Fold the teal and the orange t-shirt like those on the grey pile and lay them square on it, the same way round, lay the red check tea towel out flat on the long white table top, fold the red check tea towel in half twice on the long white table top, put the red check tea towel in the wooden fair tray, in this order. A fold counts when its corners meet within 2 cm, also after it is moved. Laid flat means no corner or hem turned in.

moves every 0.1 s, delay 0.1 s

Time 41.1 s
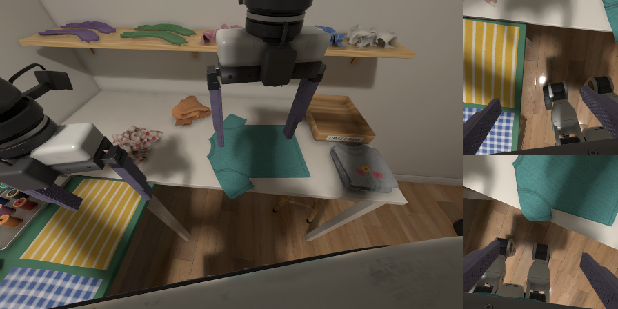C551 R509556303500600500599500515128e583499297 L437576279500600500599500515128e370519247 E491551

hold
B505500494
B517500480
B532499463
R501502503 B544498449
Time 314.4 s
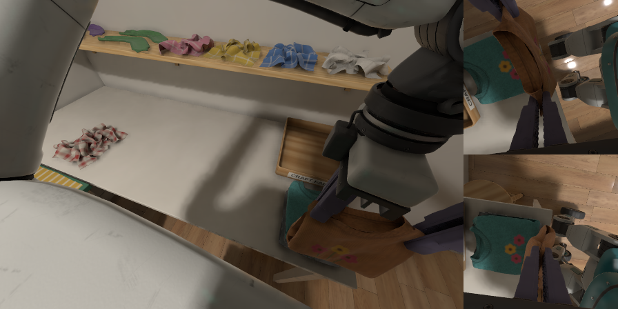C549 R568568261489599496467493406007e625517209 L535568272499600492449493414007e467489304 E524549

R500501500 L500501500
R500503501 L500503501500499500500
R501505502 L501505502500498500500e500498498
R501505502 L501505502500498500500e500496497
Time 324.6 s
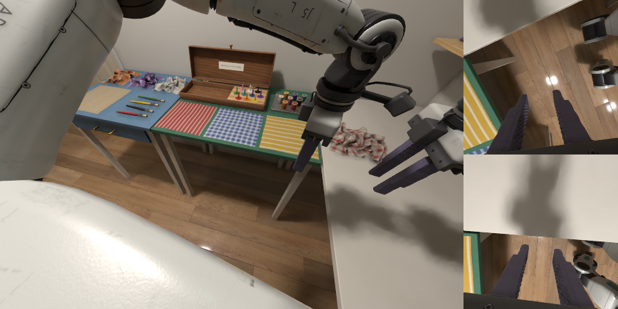C549 R585582295492600502467499406039e621521226 L543582310501600499448500415039e470494307 E524549

B500500534
B500500528
R501500499 B500500521
B500500515
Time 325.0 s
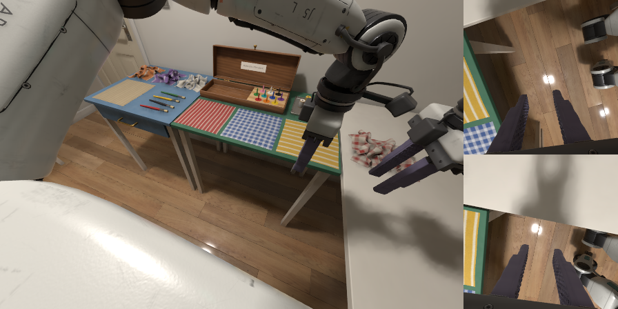C549 R585582296492600502467500406039e621521226 L543582310501600499448500415039e470494307 E524549

L501500499500501500500 B500500508
B502500503
B509500500
B520500500
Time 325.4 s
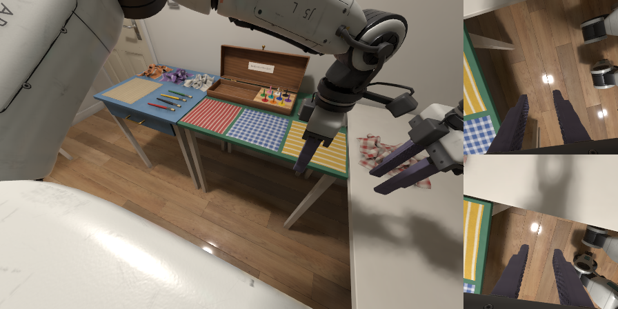C549 R585582295492600503467500406039e622521225 L543582310501600499447500415039e470494307 E524549

B533500500
B543500500
R501501501 B552500500
B558500501
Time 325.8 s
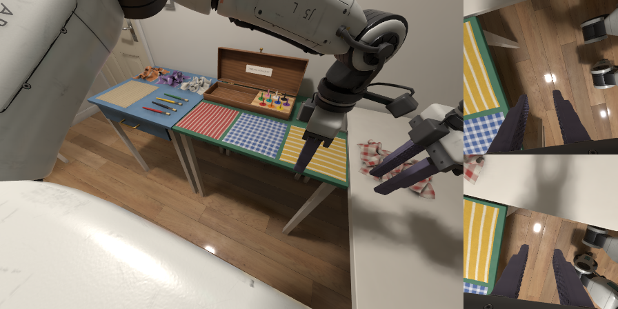C549 R585582295492600503467500406039e622521225 L543582310501600499447500415039e470494307 E524549

B563500501
B564500500
B564500500
L500500500 B561500500
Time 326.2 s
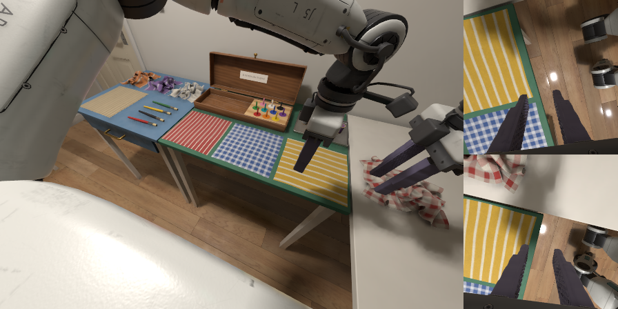C549 R585582295492600503467500406039e622521225 L543582310501600499447500415039e470494307 E524549

B556500501
B548500501
B539500500
B528500500
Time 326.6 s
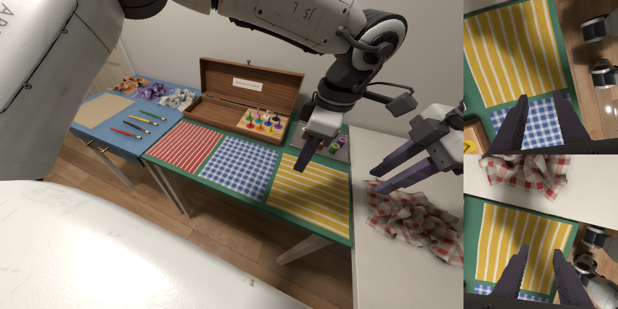C549 R585582295491600502467499406039e621521225 L543582310501600499447500415039e470494306 E524549

B516500500
B506500499
B500500494
B499500487
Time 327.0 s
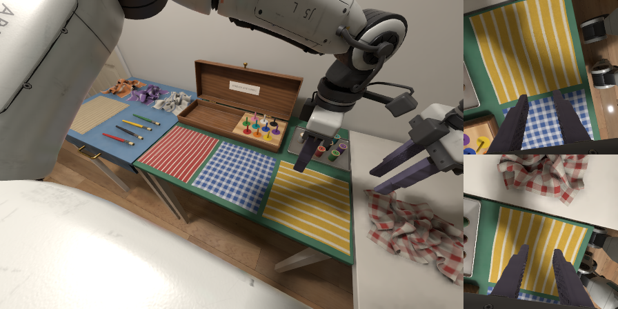C549 R585582295491600502467499406039e621521225 L543582310501600499447500415039e470495307 E524549

B500500478
R501500500 B500500469
L501500500 B500500460
B501500453
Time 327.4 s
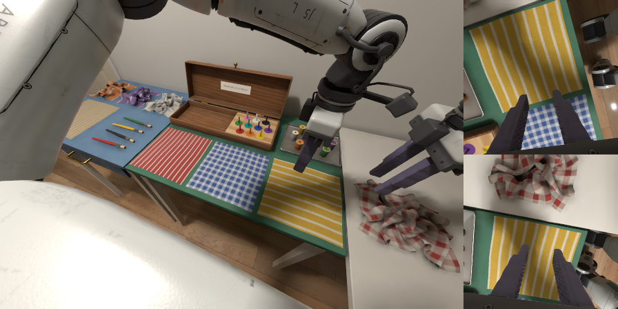C549 R585582295492600503467500406039e622521225 L543582310501600499447500415039e470494307 E524549

R500500499 B501500447
B500500440
L500500499 B500500434
B500500430
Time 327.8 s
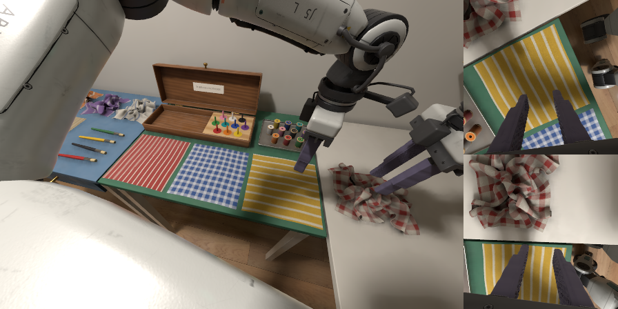C549 R585582295492600503467500406039e622521225 L544582310501600499447500415039e470495306 E524549

R501500500500501500500 B500500426
B500500422
B500500420
L501500500 B500500419
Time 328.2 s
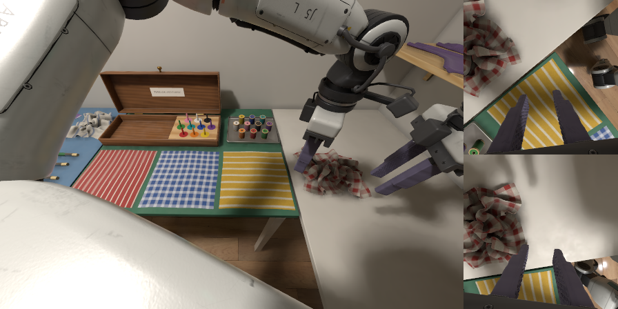C549 R585582295491600503466500406039e622521225 L544582310501600499447500415039e471495307 E524549

B500500418
B500500419
B500500420
B500500423
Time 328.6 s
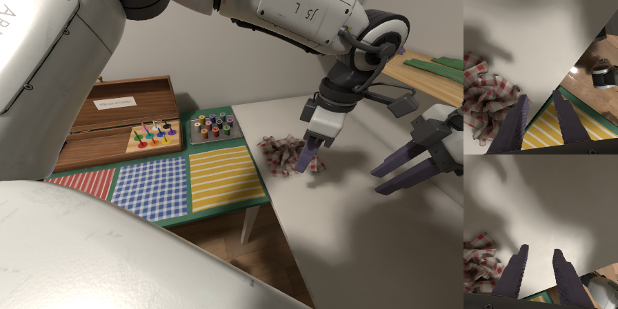C549 R585582295491600503466500406039e622521225 L544582310501600499447500415039e471495307 E524549

B500500426
B500500430
B500500434
B500500440
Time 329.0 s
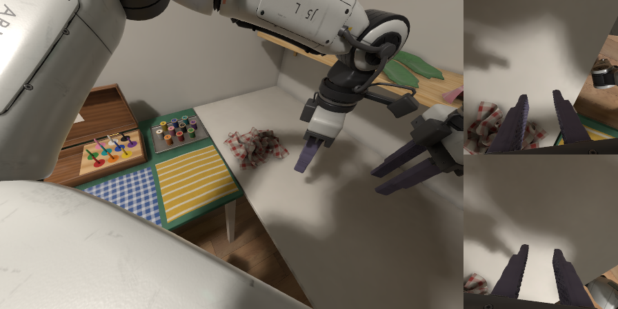C549 R585582295491600503466500406039e622521225 L544582310501600499447500415039e471495307 E524549

B500500447
R499500500 L499500500 B500500454
B500500461
B500500469
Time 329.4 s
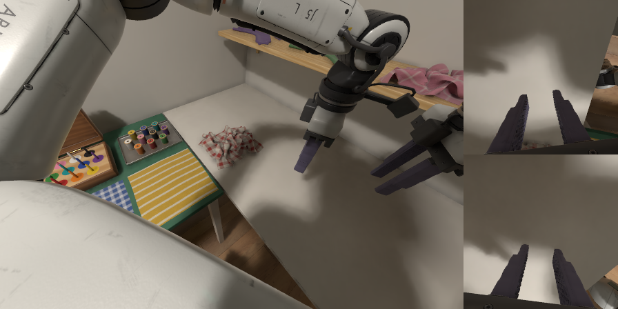C549 R585582295491600503466500406039e622521225 L544582310501600499447500415039e471495307 E524549

R500500501 B500500478
L499500501 B500500486
R499500501500499499500
hold
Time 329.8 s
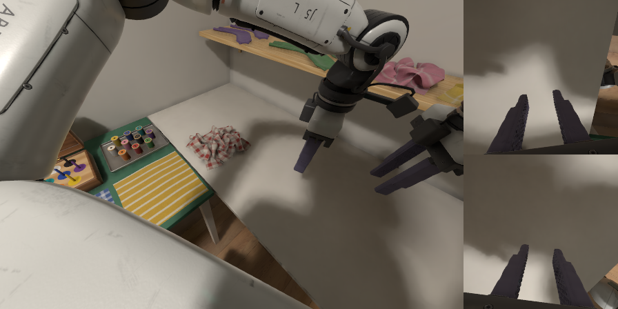C549 R585582295491600503466500406039e622521225 L543582310501600499447500415039e470495307 E524549

R499500500500500500500
R500500500
hold
hold
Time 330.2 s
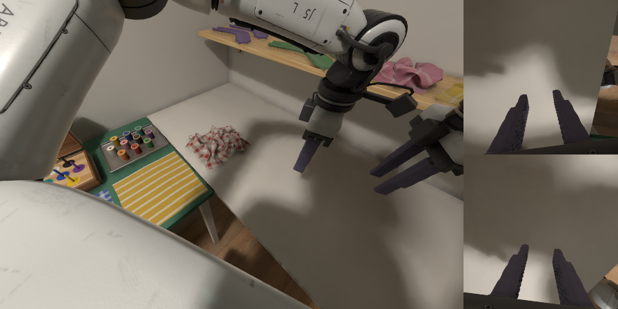C549 R585582295492600503466500406039e622521225 L543582310501600499447500415039e470495307 E524549

hold
R499500500500497499500 L496500502500508500500
R498501500501493498500 L493500505500515500500
R496501500501491498500 L491500506500518500500
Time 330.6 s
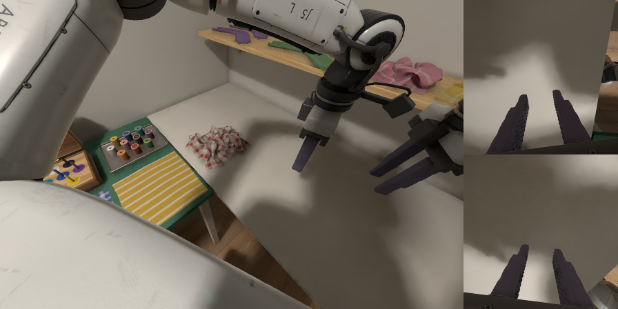C549 R585582295493600503469501405039e621521225 L542582311501600499441500420039e469495307 E524549

R497501500501492498500 L492500505500518500500
R497501500501492498500 L492500506500518500500
R497501500501492498500 L492500506500518500500
R497501500501492498500 L491500505501518500500
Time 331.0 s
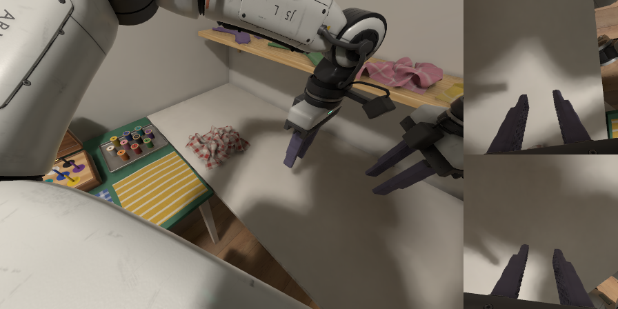C549 R583582295495600504482503402039e621521226 L539582313501600499421500439039e466496310 E524549

R497502501501491498500 L491500505501518500500
R497502501501491498500 L491500506500518500500
R496501501501492498500 L492500506500518500500
R496501501501492498500 L492500505500518500500
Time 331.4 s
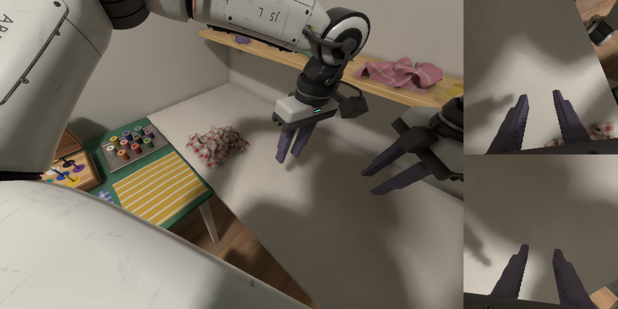C549 R582583296498600505495505400039e621521227 L535582316501600499407501463039e461498312 E524549

R496501501501492498500 L491500505500518501500
R497501501501492498500 L491500506500518501500
R497501501501492498500 L491500506500518500500
R497501501501492498500 L491500506501518500500
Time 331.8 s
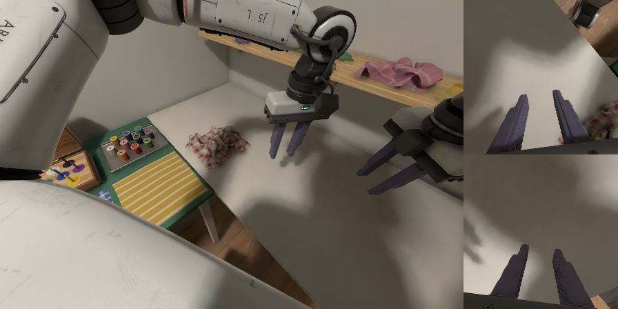C549 R580583296500600507507506400039e620521228 L531582318500600499401500489039e458500315 E524549

R496501501501492498500 L491500506501517500500
R496501501501492498500 L491500505500517500500
R497501502501492498500 L491500506500518500500
R497501502501492498500 L491500506500518500500
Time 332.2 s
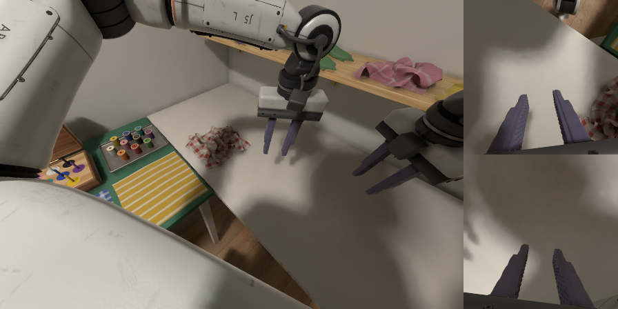C549 R579584297503600508520508402039e620521229 L527582321500600500401500516039e453501316 E524549

R497502502501491498500 L491500506500518500500
R496501502501492498500 L491500505500518500500
R496501502501492498500 L491500505500518500500
R497501502501492499500 L491500506500518500500
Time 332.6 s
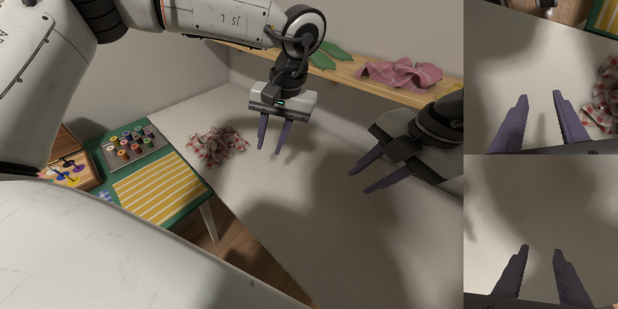C549 R577584297504599510532508406039e619521230 L523582323500600500410500543039e449503318 E524549

R497501503501493499500 L491500506500518500500
R496501503502493499500e499498501 L491501506500519500500
R496501503501492499500e499496501 L490501506500519500500
R496501503501492498500 L490501506500518500500
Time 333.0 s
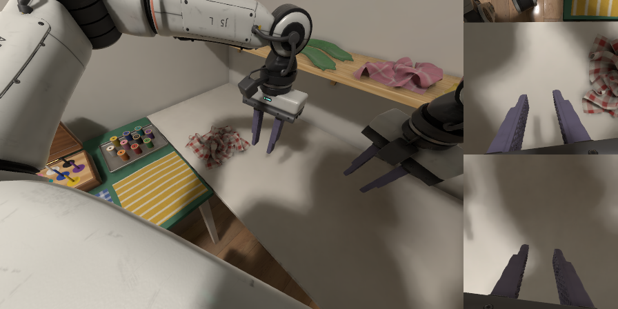C549 R576585299505599513543510410039e619521231 L519582326501600500425500567039e445505319 E524549

R496501503501493498500 L490501506500518500500
R495501503501493499500 L490501505500518501500
R495501503501492499500 L490501505500518501500e492501500
R496501503501492499500 L490501506500518500500
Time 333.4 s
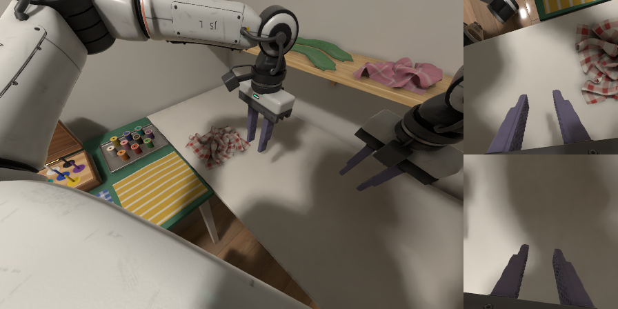C549 R574585300506599515553509416039e618520232 L515582328500600500446500584039e441507320 E524549

R496501504501493499500 L490501506500518500500
R495501504501493498500 L490501506500519500500
R495501503501493498500 L490501506500519500500
R495501503501492499500 L490501506500518500500
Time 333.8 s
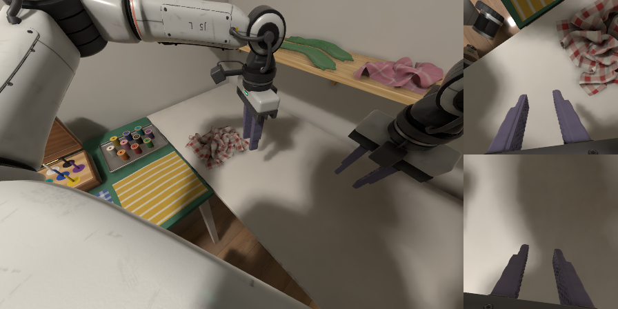C549 R572586301506598517563509423039e618521234 L510583331500600500472500596039e437509321 E524549

R495501504501492499500 L490502506500518500500
R496501504501493499500 L490502506500518500500
R495501504501493498500 L491502505500518500500
R495501504501492498500 L491501505500518500500
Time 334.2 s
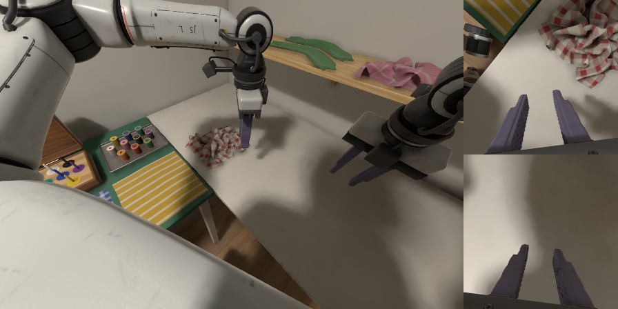C549 R570586303506598519571509430039e617521235 L506583334500600500500500600039e432511321 E524549

R496501503501493499500 L492501505500517500500
R497501502501496500500 L495501504500511500500
hold
hold
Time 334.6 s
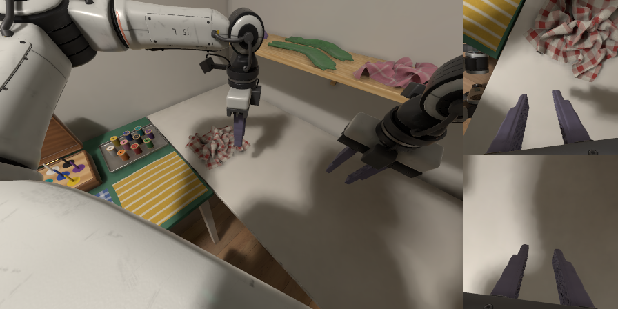C549 R568586304506598521577509437039e617521236 L503584335501600500520500598039e429513321 E524549

hold
R498500501500497499500 L496501502500507501500
R496501503501493499500 L492501504500515501500e495500499
R495502504502492499500 L491502506500518500500e493500499
R496502504502493499500 L491502506501519500500
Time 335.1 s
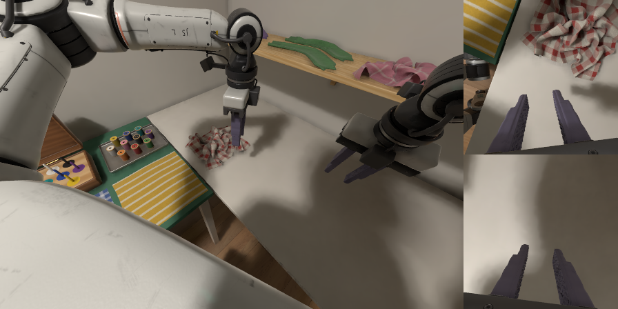C549 R567586305506597522580509441039e616521237 L501584336500600500530500595039e428513321 E524549

R495501504502493499500 L492502506501519500500
R495501504502493499500 L492502505501518501500
R496501505502493499500 L491502506501518501500
R496502505502493500500 L492502506500518500503
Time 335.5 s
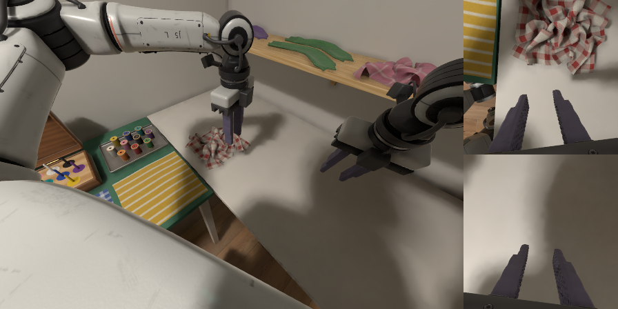C549 R565587307505597525586509450039e616522237 L498585339500600501556499583039e425514321 E524549

R495502505502493500500 L492503505500518500500
R495502505502493499500 L492503505501518501500
R495502505502493499500 L492503505501519501500
R495502505502493499500 L492503506501519500500
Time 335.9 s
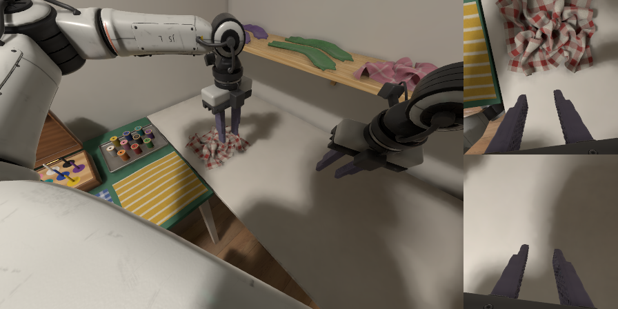C549 R563588309503596528591509460039e616523238 L494586341499600502577499564042e422516321 E524549

R495502505502493500500 L492503506501518500500
R495502505502493500500 L493503505501518500500
R496502505502493499500 L493503505501518501500
R496502506502493499500 L492503506501518501500e494500498
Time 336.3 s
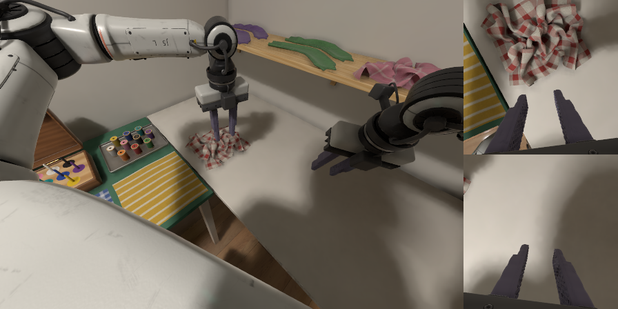C549 R561589311500595531595510470039e616524238 L491588343500600504592498540042e418518320 E524549

R495502506502493499500 L492503505501518501500
R495502506502493499500 L493503505501518500500
R495502506502493500500 L493504505501518500500
R495503506502493500500 L493504505500518501503
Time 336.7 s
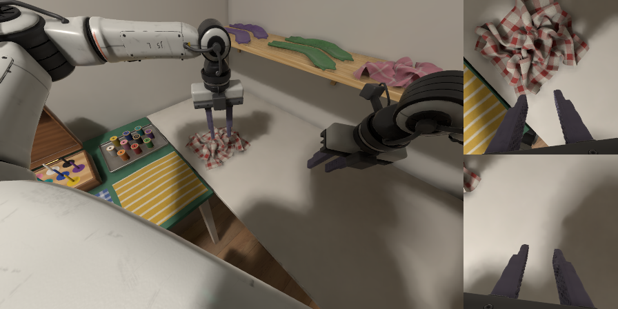C549 R559590314498594534598509481039e615525240 L487589346501600505599499514042e415519320 E524549

R496503506502493499500 L493504505500518501500
R496503506502493499500 L493504506501519500500
R495502506502493499500 L493504506501519500500
R495502505502493499500 L494503505501517501500
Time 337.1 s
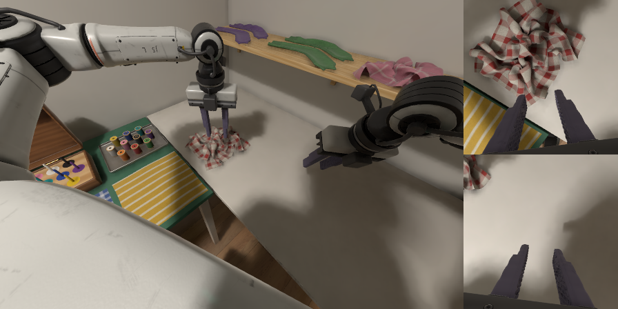C549 R557591316495593536599508492039e615526240 L484591348502600506599499485045e413521319 E524549

R497501503 L496502503501510501500
hold
hold
hold
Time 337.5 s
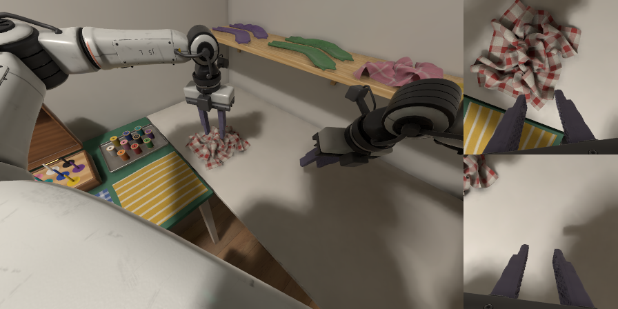C549 R555591318494593537600508498039e615527241 L483591350502600507595500470045e411522319 E524549

R497500505e497496504 L499501499499497500500
R493501510501499500500 L497501498498493499500
R490501514 L496501498498491499500
R490501515501499500500 L496501498498490500500
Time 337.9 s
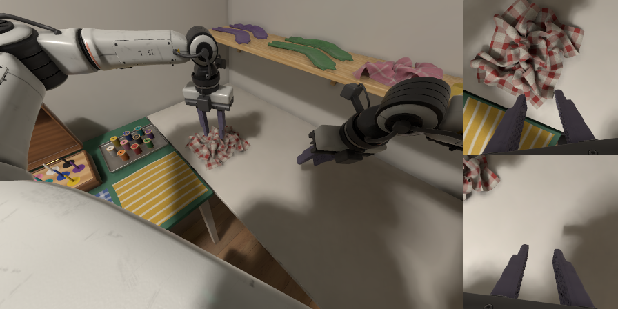C549 R553592321493592538600508499039e613526243 L482592349502600505597499476045e411522318 E524549

R489501516501499500500 L496502497498489500500
R488502517502499499503 L495503497497488500500e496498498
R487502519502499499500 L495503496497487500500
R487503520502499500500 L495503497497486500500
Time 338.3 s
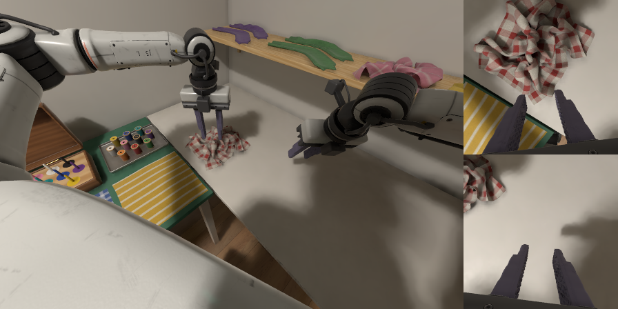C549 R548592328494592540600507501039e609526249 L480593348501600502600499493045e410522318 E524549

R486503521502499500500 L495504496497485499500
R485504521502498499500 L495505496497484499497
R485504521 L496505495497484500500
R486505521502499500500 L496506495497483500500
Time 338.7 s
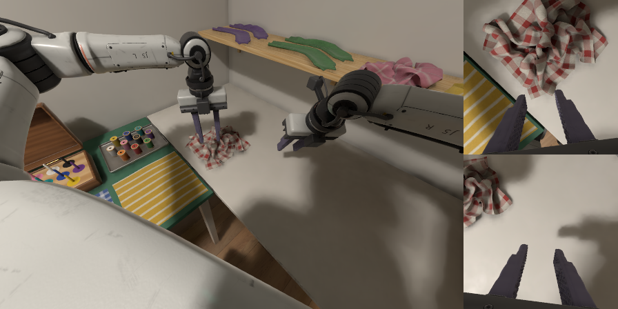C549 R542594337493591541600506503042e602528256 L478595346502600498599498517045e408523317 E524549

R485506521502499500500 L496507495496483500500
R484506521502498499500 L496507495496483499500
R485506521502498499500 L496507495496483499500
R485506520503499499500 L496507495497483499500
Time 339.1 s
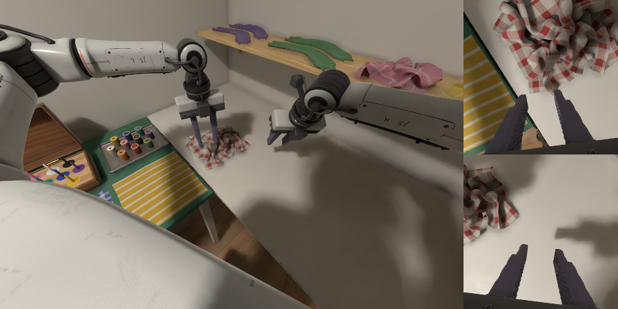C549 R535597346493590543600505506042e594530263 L476598344504600493591499542042e406524317 E524549

R485507519 L497508495497484499500
R486507518501499500500 L497508495498485498500
R486508518501499500500 L498509495499485498500e491501495
R486508518 L499510494499486498500
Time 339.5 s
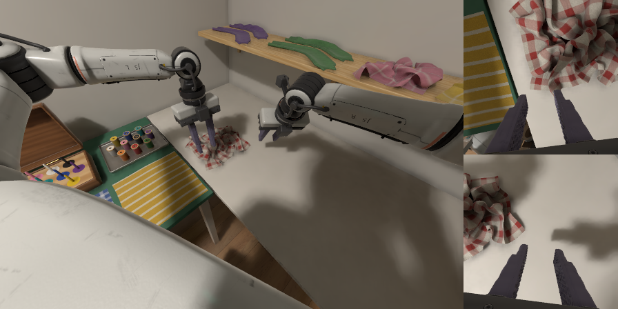C549 R529600355493589545600504507042e585532268 L475601342508599491578499562042e402526315 E524549

R487510517501500499500 L499510494499487498500
R488510515 L499511495498487498500
R488510514501499499500 L500511495499487498500
R490511514 L500511495499488498500
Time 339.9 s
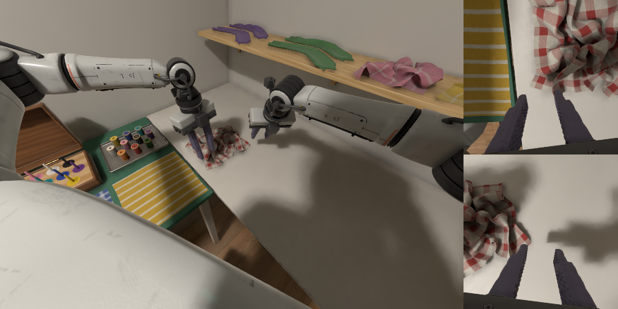C549 R524604362494589545600503507042e575535272 L474606339513599491564499577042e399527313 E524549

R490511512 L501511494499489498500
R491510511 L501511495499490498500
R491509510501500499500 L500510495499491498500
R492508509 L500509496499491498500
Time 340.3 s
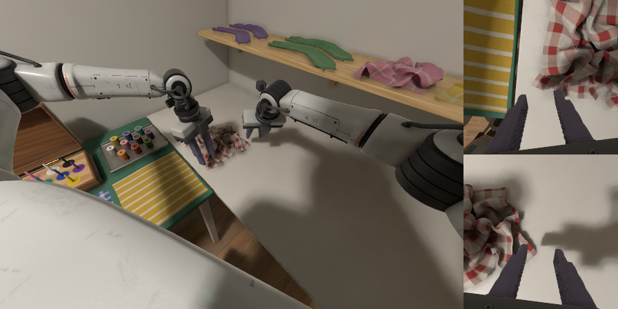C549 R519608367494589546600503508042e567539274 L475610337517598492550498587042e396530312 E524549

R494508508 L501508497499492499500
R496507506 L501507497499494499500
R497504503 L501504498500496499500
R498501501501499500500
